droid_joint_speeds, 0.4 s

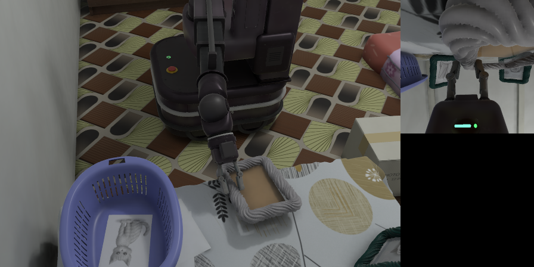R joints -79 113 113 20 -41 154, 173 844 50, -7 78 -62, -100 -10 -1, 27. Torso joints 92. Camera 366 1378 773, -15 -70 -70, -98 21 0

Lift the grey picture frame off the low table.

[-0.01, 0.022, 0.022, -0.21, -0.34, 0.14, 1.00, 0.000]
